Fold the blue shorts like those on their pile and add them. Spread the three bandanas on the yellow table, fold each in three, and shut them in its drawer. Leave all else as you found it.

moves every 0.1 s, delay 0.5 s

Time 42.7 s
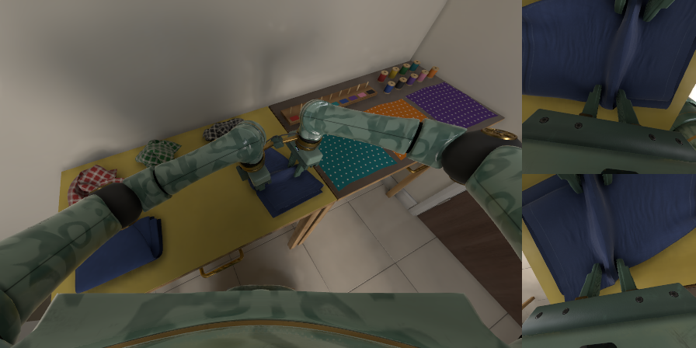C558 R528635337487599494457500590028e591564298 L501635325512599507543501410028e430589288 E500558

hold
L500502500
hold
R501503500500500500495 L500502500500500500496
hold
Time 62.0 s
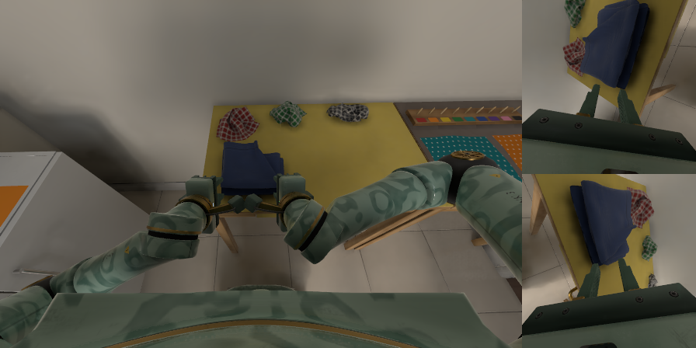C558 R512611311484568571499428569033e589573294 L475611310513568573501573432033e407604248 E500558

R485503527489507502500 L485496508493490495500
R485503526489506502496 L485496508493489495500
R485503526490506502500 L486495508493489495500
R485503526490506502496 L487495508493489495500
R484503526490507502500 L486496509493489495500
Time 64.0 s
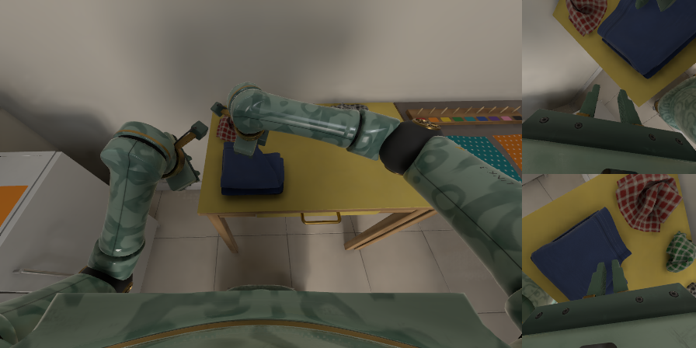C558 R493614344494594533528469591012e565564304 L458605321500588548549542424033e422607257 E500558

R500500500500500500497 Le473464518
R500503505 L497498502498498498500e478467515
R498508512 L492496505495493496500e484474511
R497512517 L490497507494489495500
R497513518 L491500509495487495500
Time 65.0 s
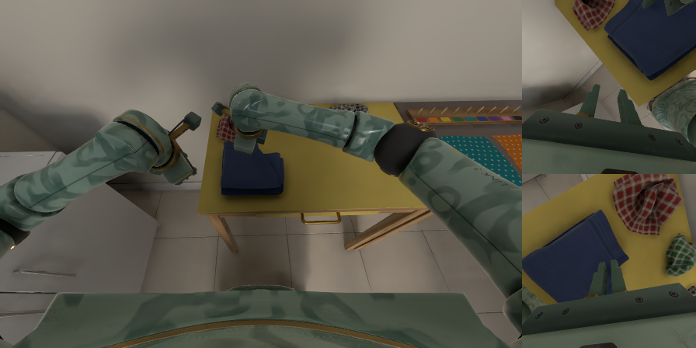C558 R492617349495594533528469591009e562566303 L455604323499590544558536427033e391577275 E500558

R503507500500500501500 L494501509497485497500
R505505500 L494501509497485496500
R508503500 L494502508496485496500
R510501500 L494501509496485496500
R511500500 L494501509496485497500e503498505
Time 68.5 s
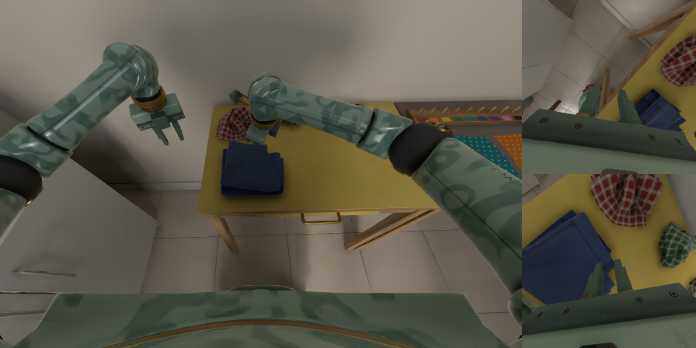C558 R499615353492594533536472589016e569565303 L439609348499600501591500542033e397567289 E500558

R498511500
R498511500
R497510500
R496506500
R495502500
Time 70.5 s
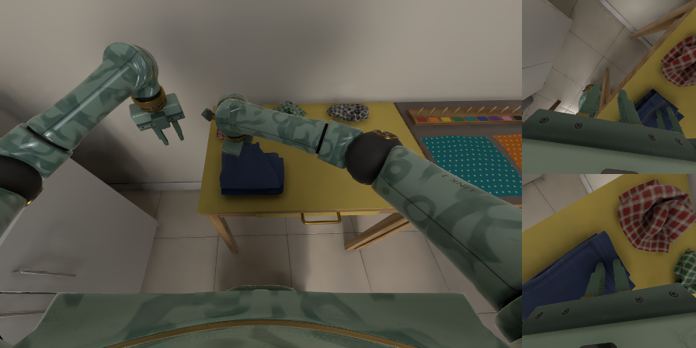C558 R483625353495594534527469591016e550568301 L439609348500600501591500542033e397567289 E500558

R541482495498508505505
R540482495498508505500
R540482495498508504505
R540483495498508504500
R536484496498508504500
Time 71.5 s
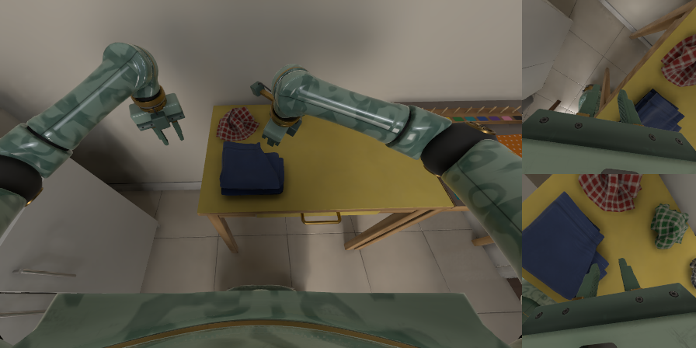C558 R513608349489594532549477584035e582563301 L439609348500600501591500542033e397567289 E500558

hold
R500499499 B502496500
B506488500
B510480500
L502500501500500500500 B513473500
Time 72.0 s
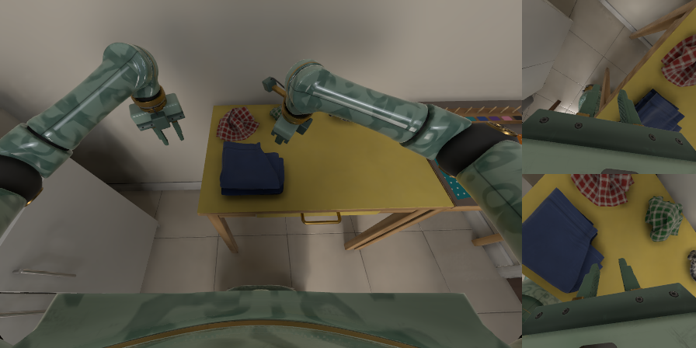C558 R517606349488594532552478583035e588562300 L439609348499600501591500542033e397567289 E500558

B516467499
L500499499 B518462499
B520458500
B522454500
B523453499
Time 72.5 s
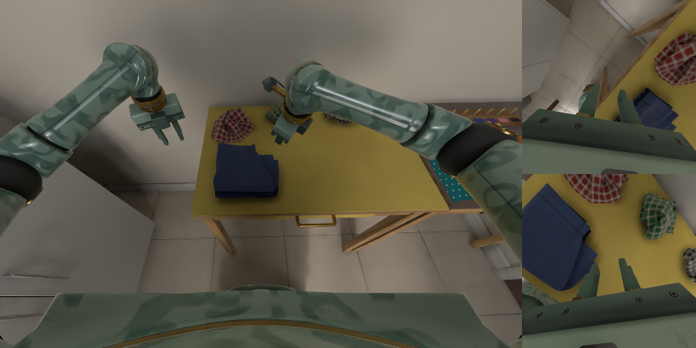C558 R517606349489594532552478583035e586562299 L439609348500600501591500541033e396567288 E500558

B522453499
B521455500
B520458500
B519462499
B516466499
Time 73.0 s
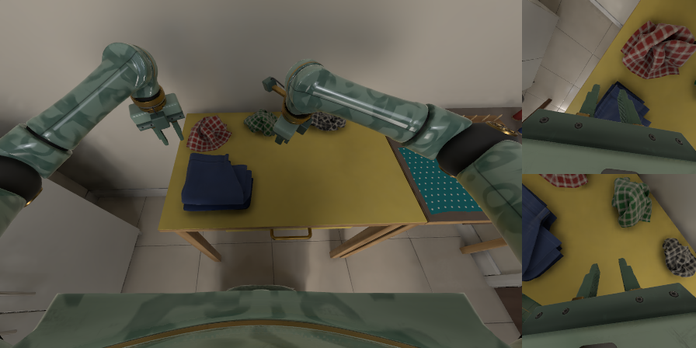C558 R517606349489594532552478583035e585562298 L439609348500600501591500542033e395567287 E500558

B513473500
B510480500
B506488500
hold
hold
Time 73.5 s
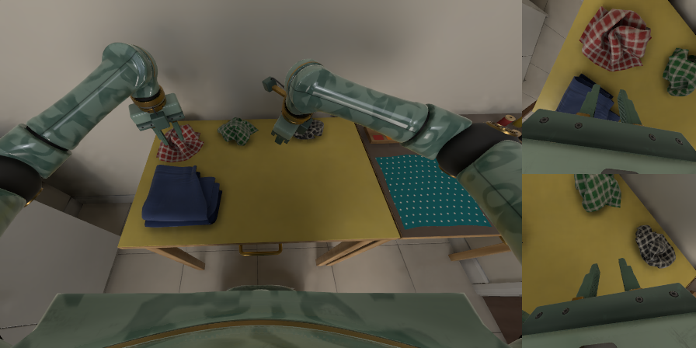C558 R517606349488594532552478583035e586562299 L438609347500600501591500542033e395567287 E500558

R500498497500499501500 L499501500
R504498493500497505500 L501508506500501500500
R509497487501494510500 L502515512
R511496483501492513500 L502518514500501500500
R510494482501491514500 L501519514500502500500
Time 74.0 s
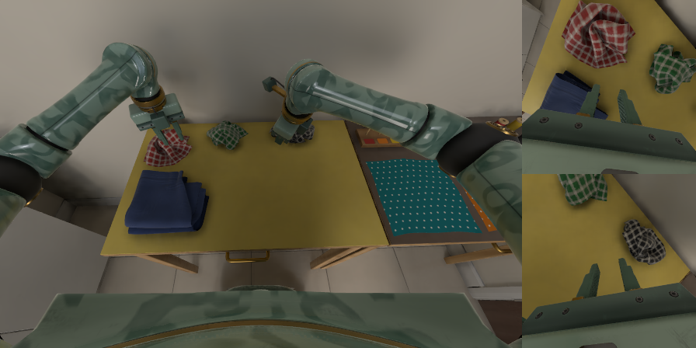C558 R517606349488594532552478583035e588562299 L438609347500600501591500542033e397567288 E500558

R510494483501491513500 L501519514500502500500
R510495483501492513500 L501519515500502500500
R510495482500492513500 L501519515
R510494482500491513503 L501518514500501500500
R510494482501491513500 L501516508500501500500
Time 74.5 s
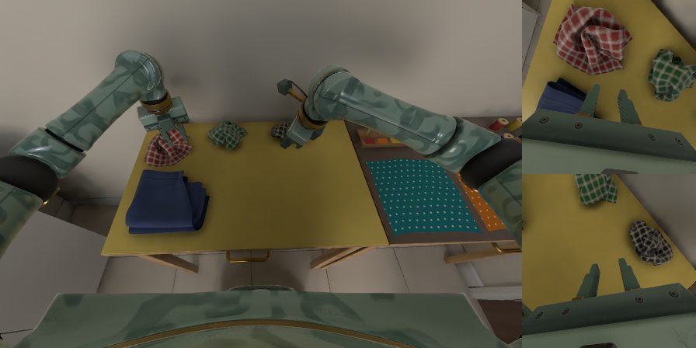C558 R520605343471591531547485587035e597565294 L439616353500600501592500540033e401570290 E500558

R510494481501492514500 L501513503
R511494481500492513500 L500512500
R511494482500491513500 L499512500
R511494482501491513500 L500513500
R511494482501492513500 L500512500
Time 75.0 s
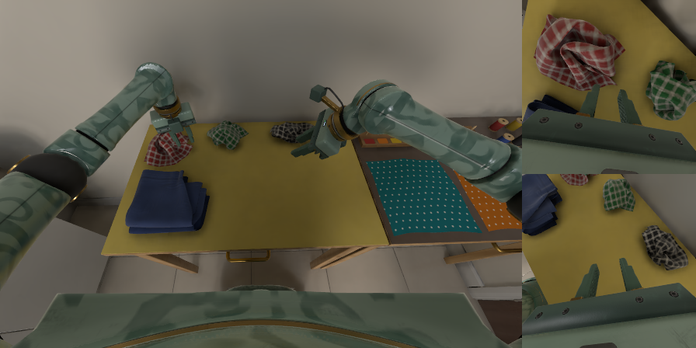C558 R526602334446580526535493593038e613568280 L440626360500600499593500537033e410573293 E500558

R511493481501492513500 L500508499
R511493481501491514500 L500505499
R511493481501491514500 L500503499
R512494482501491513500 L500503500
R512493481501491513500 L500503500
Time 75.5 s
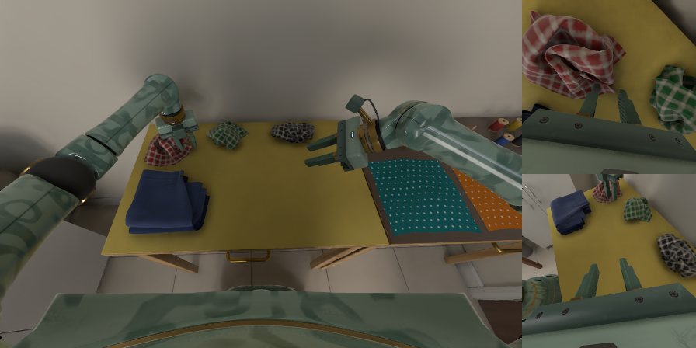C558 R531598324425564517521499598038e623568265 L440633361500600500593500537033e413575293 E500558

R511493482501492512500 L500503500
R507495489500495508500
R502498496
hold
hold
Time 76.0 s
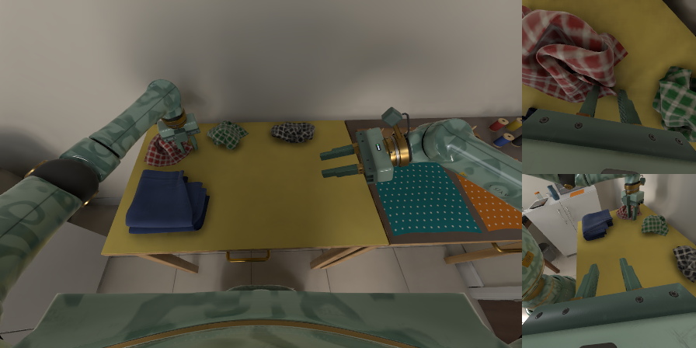C558 R538595315410543506506500600038e629567254 L440636361500600500593500537033e414576293 E500558

hold
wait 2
R500500500
hold
hold
L499500499500500500495
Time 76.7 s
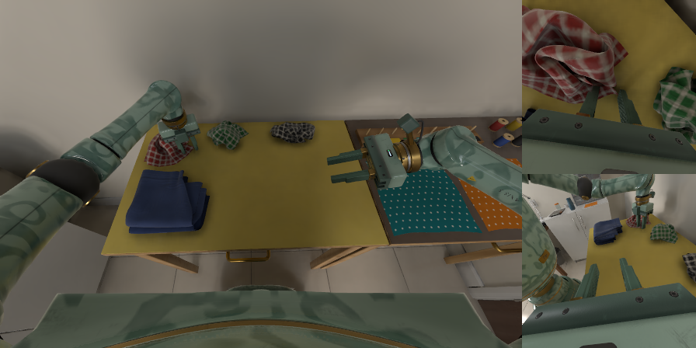C558 R540594311406534500500500600038e630568250 L440636361500600500593500537033e414576293 E500558

L498500499500500500490
L497500499
L497500498501500500496
L497500498
L497501498500500500494
L497501499
L497500499500500500497
L497500498
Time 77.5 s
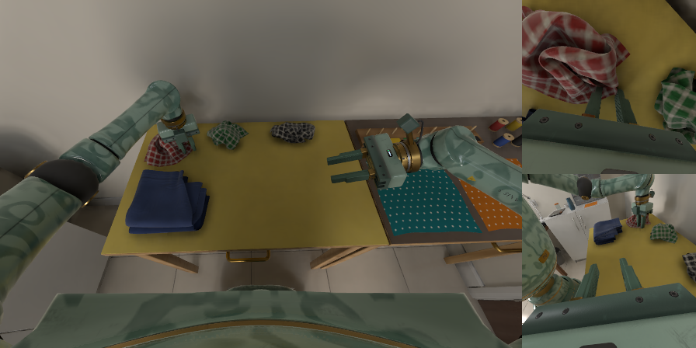C558 R540594311406534500500500600038e630568250 L439636360500600500593500537019e414576293 E500558

L497501498500500500497
L497501498
L497500499
hold
hold
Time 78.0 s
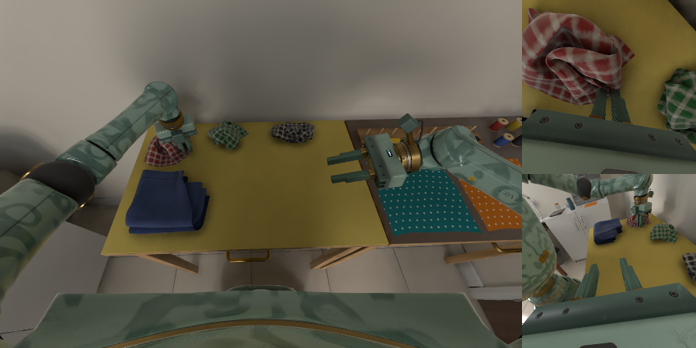C558 R540594311406534500500500600038e630568250 L437636360500600500593500537010e412576292 E500558

L500500499500500500495
hold
hold
hold
hold
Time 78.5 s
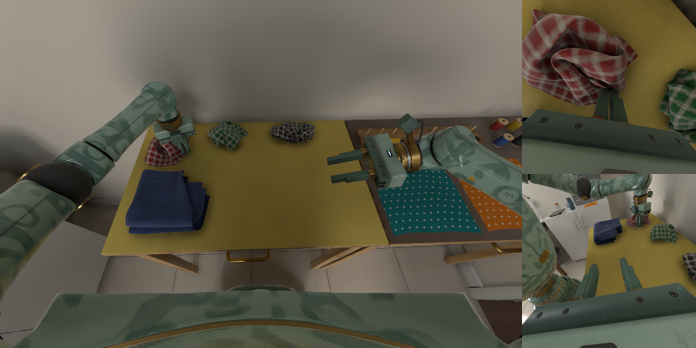C558 R540594311406534500500500600038e630568250 L436636359500600500593500537005e411576291 E500558

hold
L498488499
L496476498
L496469498
L496469497
L496469497
L496470497
L497470498
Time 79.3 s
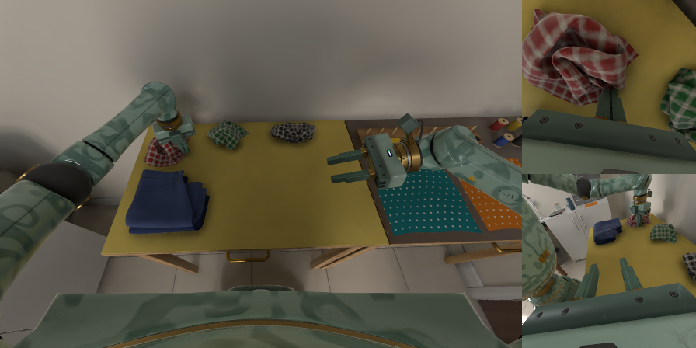C558 R540594311406534500500500600038e630568250 L436635359500600500593500537001e410576291 E500558

L496470497500500499500
L498469496501502495500
L499468494503503491500
L500467494504503489500
L500468494503503488500e485494492
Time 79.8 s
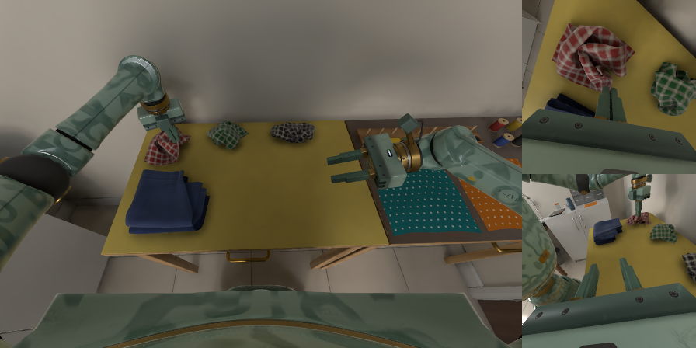C558 R540594311406534500500500600038e630568250 L434619358500600500593500537001e404570292 E500558

L500467494503504488500e487494493
L500468494503504489500
L500467493504503489500
L500467493504503489500
L500467494504503489500
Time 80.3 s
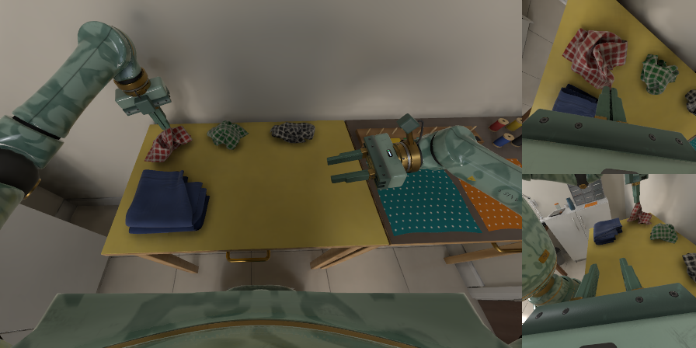C558 R540594311406534500500500600038e630568250 L433602356510599504593489534001e396564290 E500558

L501466494503503488500
L504466494503504488500
L508466495502505488500e498493500
L510465495502505488500e500493503
L510465495502505489500e500492502
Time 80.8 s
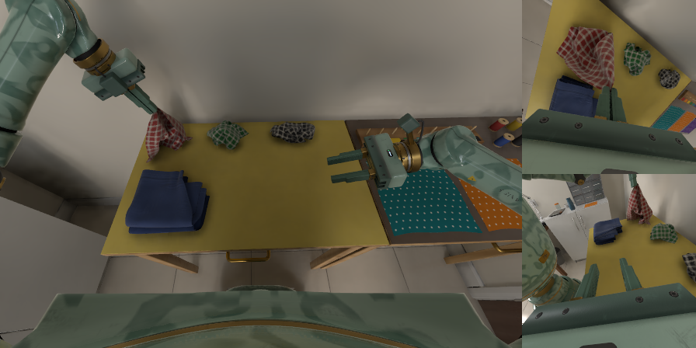C558 R540593311406534500500500600038e630567250 L433584352531595509591468527001e389560286 E500558

L509465495502505489500
L509464495502505488500
L510465495502504488500
L510465495502504488500
L509465494502505488500
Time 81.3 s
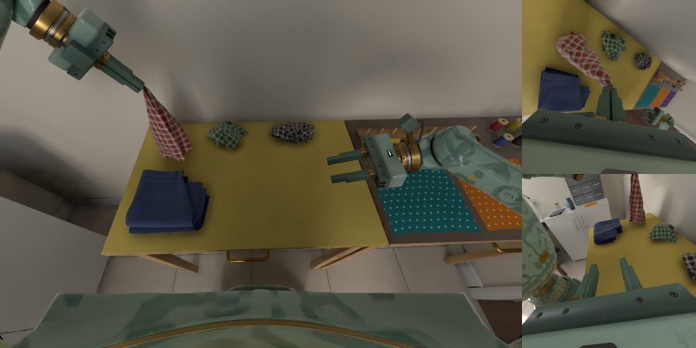C558 R540593311406534500500500600038e630568250 L435566350551585510583448518001e386555285 E500558

L508467494502505489500e503495505
L505479497502503493500
L502493499
hold
hold
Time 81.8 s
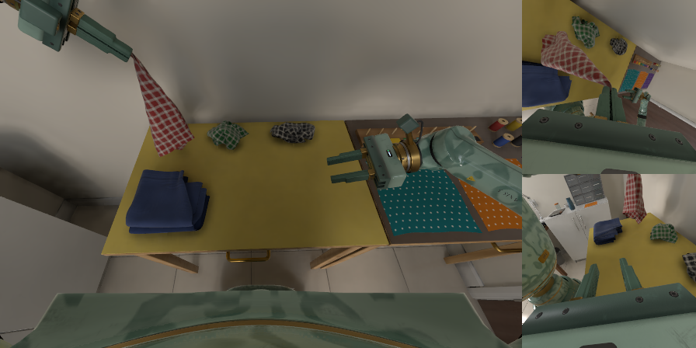C558 R540594311406534500500500600038e630568250 L440548347569572508571431510001e386550286 E500558

hold
hold
hold
L500499499
hold
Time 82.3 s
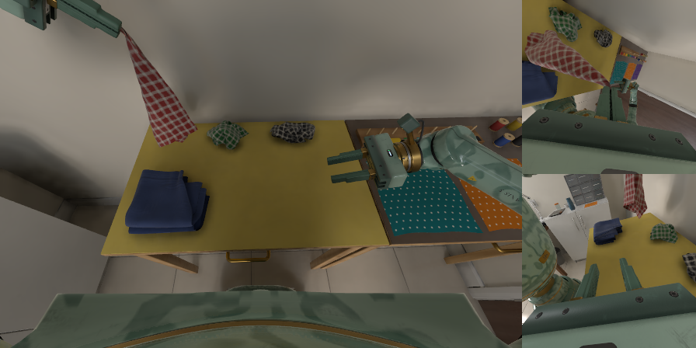C558 R540593311406534500500500600038e630567250 L443538346576564506564423505001e387548287 E500558

hold
hold
hold
hold
hold
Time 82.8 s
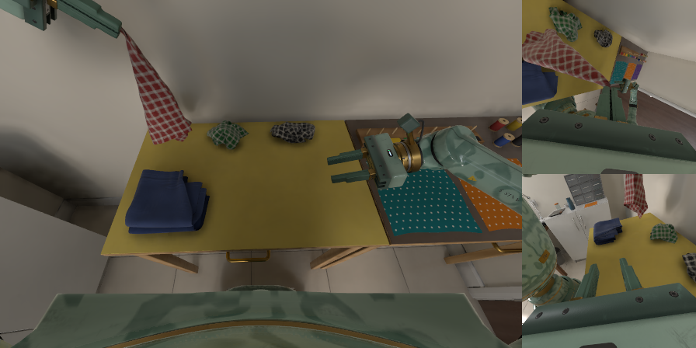C558 R540593311406534500500500600038e630567250 L443538346576564506564423505001e387548287 E500558

hold
hold
hold
hold
hold
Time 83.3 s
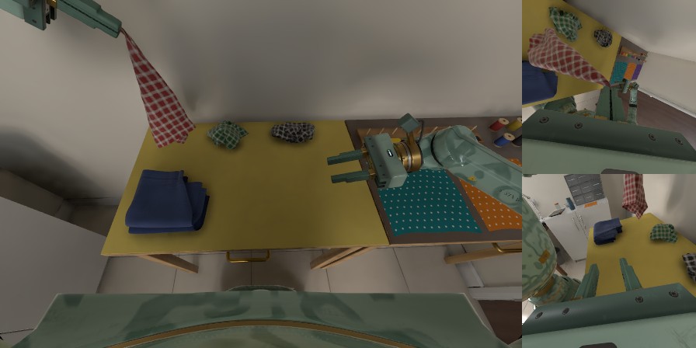C558 R540593311406534500500500600038e630567250 L443538346576564506564424505001e387548287 E500558

hold
hold
hold
hold
hold
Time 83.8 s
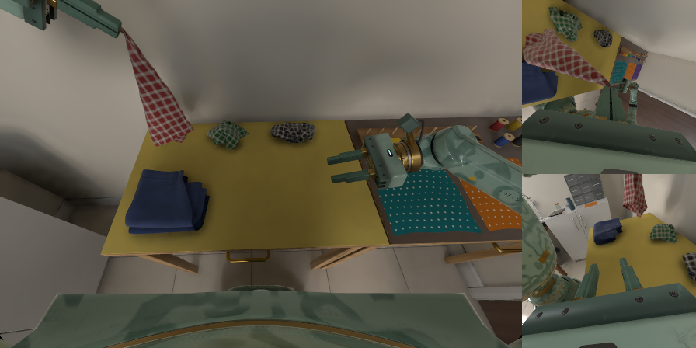C558 R540593311406534500500500600038e630567250 L443538346576564506564424505001e387548287 E500558

hold
hold
hold
hold
hold
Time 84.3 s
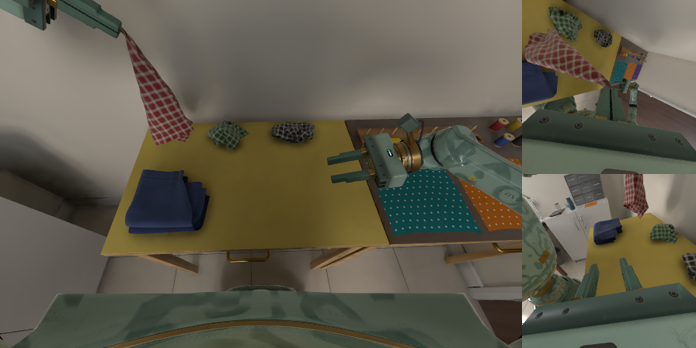C558 R540593311406534500500500600038e630567250 L443538346576564506564424505001e387548287 E500558

hold
hold
hold
L505498498
L511496497
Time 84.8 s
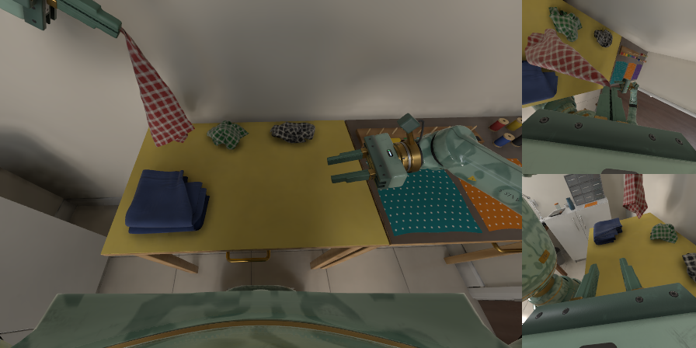C558 R540593311406534500500500600038e630567250 L443538346576564506564424505001e387548287 E500558

L515494496
L518494495500501499500
L521494493
L523494492500501500500
L525494490500501500500
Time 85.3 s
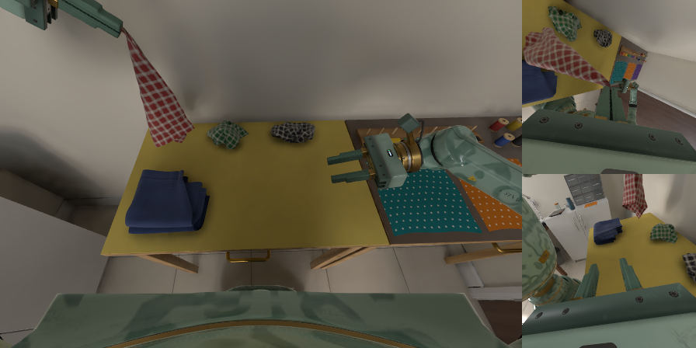C558 R540593311406535500500500600038e630567250 L444538345576564506564424505001e387548287 E500558

L527494489e510502508
L529495489500501500500
L530497488500502500500
L530499487
L529499486500502499500
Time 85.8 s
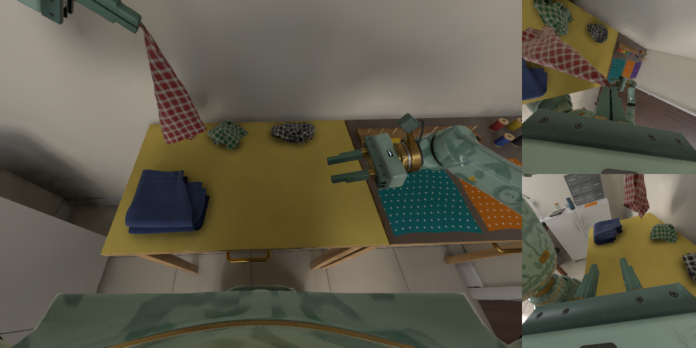C558 R540593311406534500500500600038e630567250 L455535342576564505564423504001e389547290 E500558

L529501485
L529502484500502500500e513506507
L528503484e514507507
L526503484
L523505485500501499500
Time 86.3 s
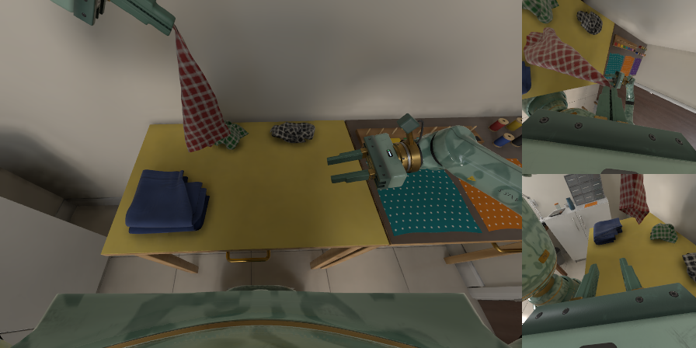C558 R540593311406534500500500600038e630568250 L469534337576565504565424503001e394548294 E500558

L521505486500502499500
L519505487
L517505488500501500500
L514504490500501500500
L510503492
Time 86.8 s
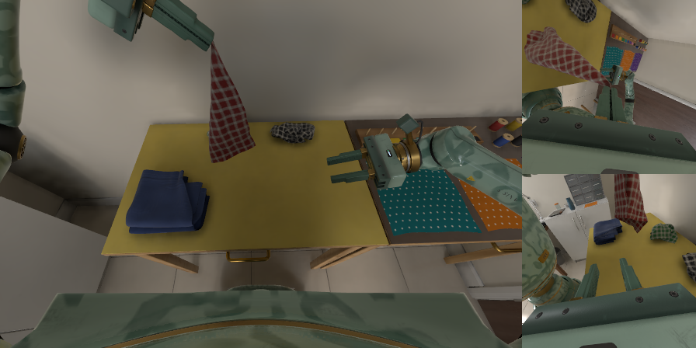C558 R540594311406534500500500600038e630568250 L485535328576564502564424501001e401551297 E500558

L505502495
hold
hold
L500499500
hold
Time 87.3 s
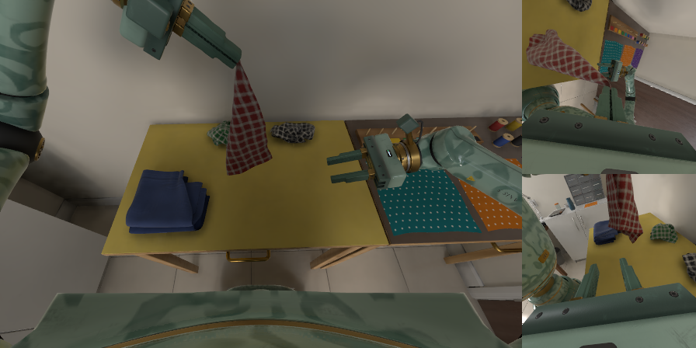C558 R540594311406534500500500600038e630568250 L494538322577564500564423500001e405553299 E500558

hold
hold
L501499500
hold
hold
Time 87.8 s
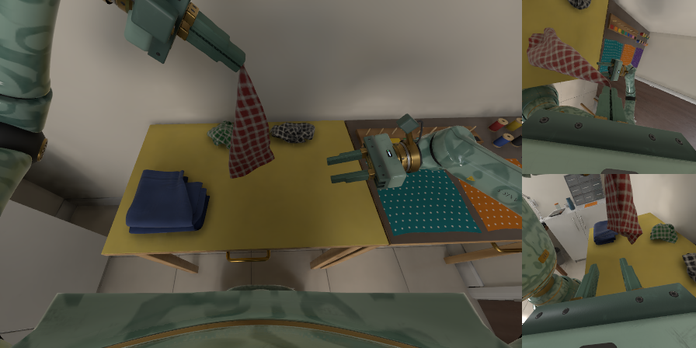C558 R540594311406534500500500600038e630568250 L495539321577564500564423500001e405554299 E500558

hold
hold
hold
hold
hold
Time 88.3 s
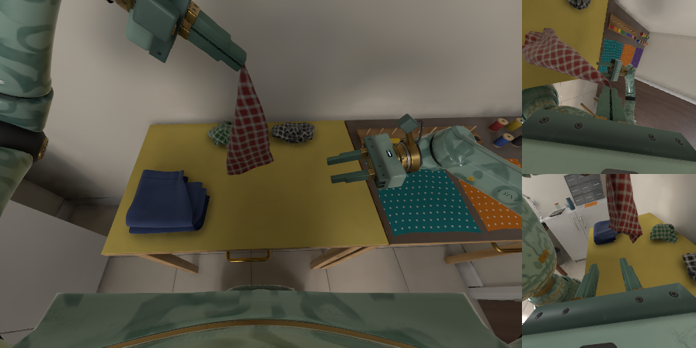C558 R540594311406534500500500600038e630568250 L495539321577564500564423500001e406554299 E500558

hold
hold
hold
hold
hold
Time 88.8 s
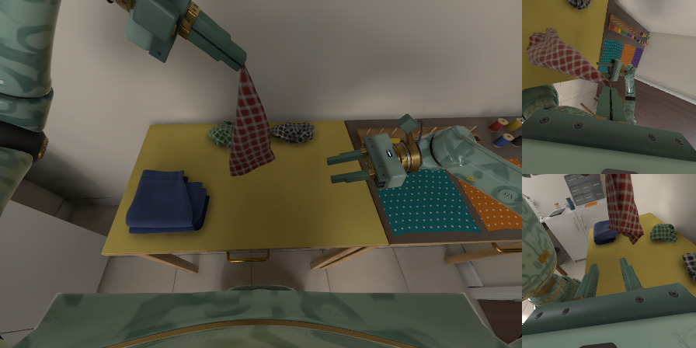C558 R540594311406534500500500600038e630568250 L495539321577564500564423500001e406554299 E500558

hold
hold
hold
hold
hold
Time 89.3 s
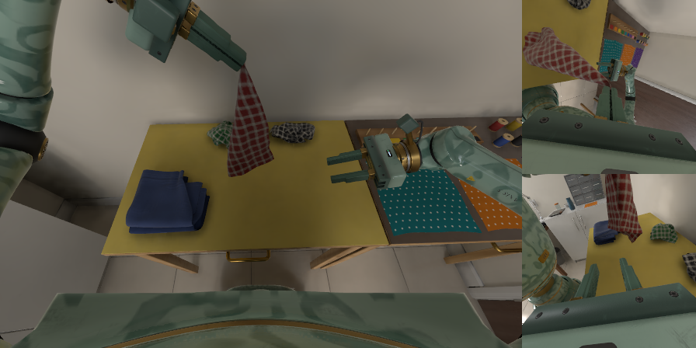C558 R540594311406534500500500600038e630568250 L495539321577564500564423500001e406554299 E500558

hold
hold
hold
hold
hold
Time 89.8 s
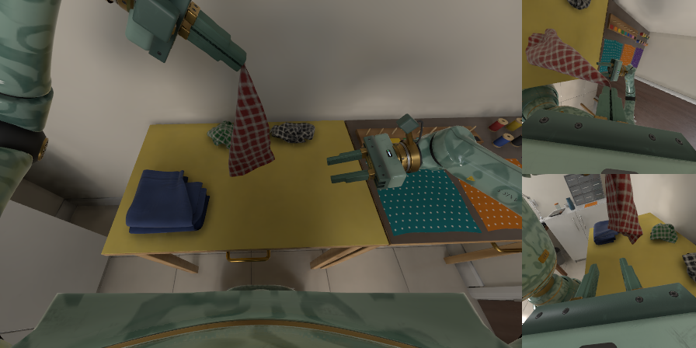C558 R540594311406534500500500600038e630568250 L495539321577564500564423500001e406554299 E500558

R500500501
R497500505500499502500
R494500509500497503497
R491500513500495505500
R487500515499494506500
R484499515499494507500
R482499514499493508494
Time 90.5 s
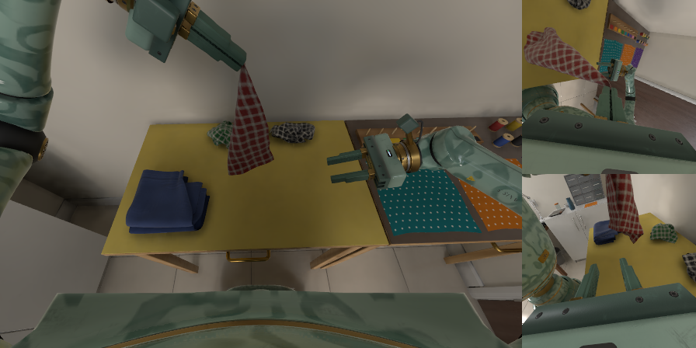C558 R540594311406534500500500600038e630568250 L495539321577564500564423500001e406554299 E500558

R479499513499492508500
R476499510499491509496
R475499506499491509500e467521520
R474498503498492509500e466522515
R474498501499494507500e469519511
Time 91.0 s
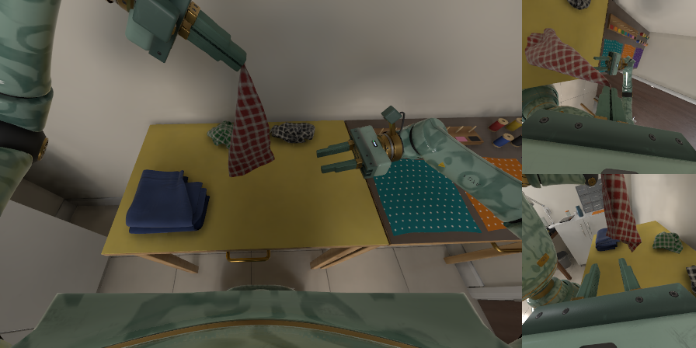C558 R535594318404525491491501600035e622576259 L495539321577564500564423500001e406553299 E500558

R475498499499496505500e473515507
R477499495e480512502
R479499493e488508499
R482500492501500500500
R485500493
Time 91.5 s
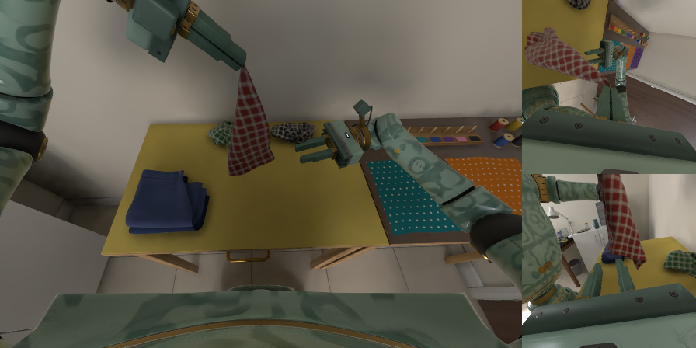C558 R522593323404508475475501597025e605586271 L495538321577564500564423500001e406553299 E500558

R492500496
hold
hold
hold
hold
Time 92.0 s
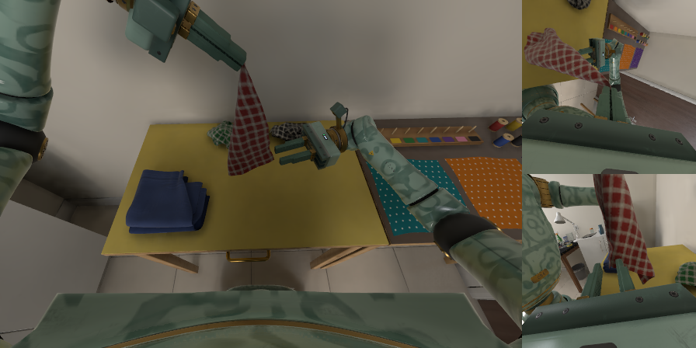C558 R510593321404504471471500596025e596592272 L495538321577564500564423500001e406553299 E500558

R497500499500500500497
R494500498500500500496
R493500497
R494500497
R494500498
R494500498
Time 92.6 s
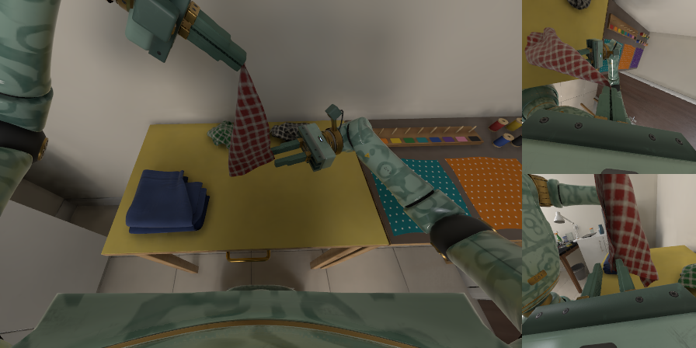C558 R508593320404504471471500596024e595593272 L495539321577564500564423500001e406553299 E500558

hold
hold
R500499499
R500499499500500500492
hold
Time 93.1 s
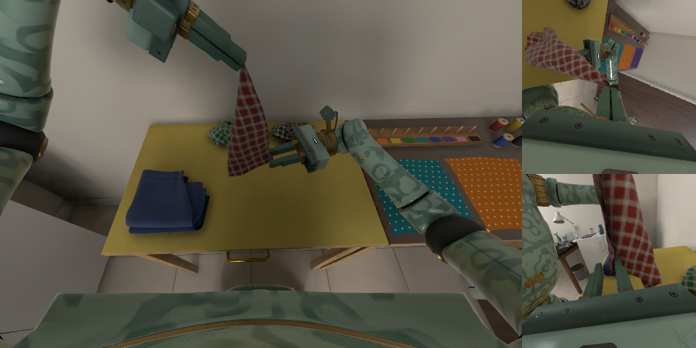C558 R505593319404504471471500596021e593594272 L495539321577564500564423500001e406553299 E500558

hold
hold
R500500500500500500495
hold
R500499499500500500497
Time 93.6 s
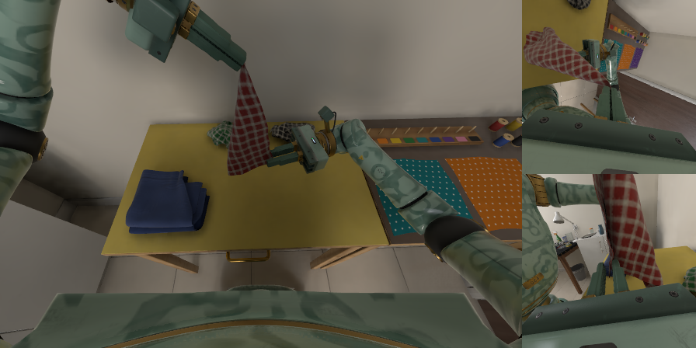C558 R504593318404504471471500596013e593594272 L495539321577564500564423500001e406553299 E500558

R500499499
R500500500500500500506
R500500500
hold
hold
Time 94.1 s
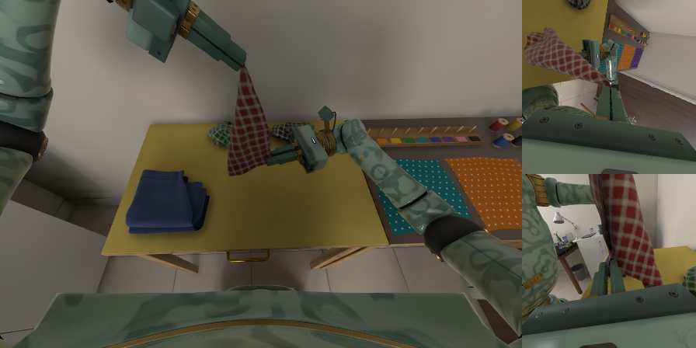C558 R504594319404504471471500596002e593594272 L495539321577564500564423500001e406553299 E500558

R500499499500500500495
hold
hold
hold
hold
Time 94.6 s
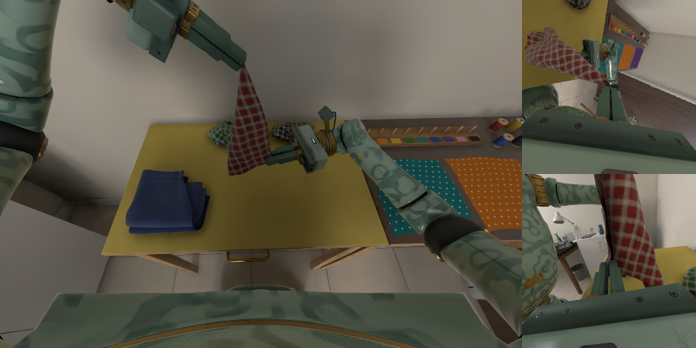C558 R504593319404504471471500596006e593594272 L495539321577564500564423500001e406553299 E500558

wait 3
R503499500500500498500 L499500499500499500500
R506499500501501495500 L498501500499498501500
R509498501501501494500 L498501500498497501500
R511497501501501493500 L498501500498496502500
R512497501501502492500 L498502501499496502500e499500500
R513497501502502491500 L498503501499496502500
R514497502502502490500 L498504500498495502500
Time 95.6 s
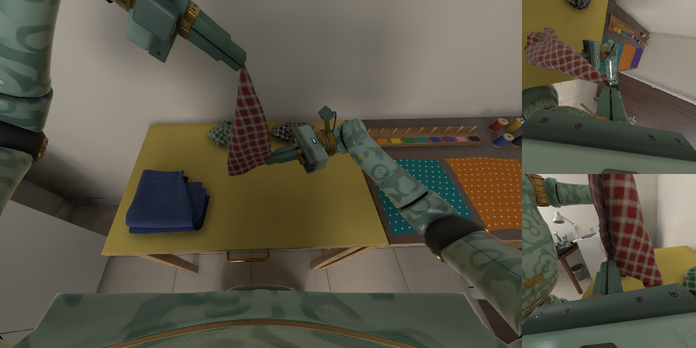C558 R504593319404504471471500596002e593594272 L495539321577564500564423500001e405553299 E500558

R515495502502502489500 L497504501497494502500
R517494502501502488500 L497504501497494502500
R518494502502502487500 L498505501497493503500
R518494502502502487500 L498506501497493503500
R519493502502502486500 L498507501497493503500
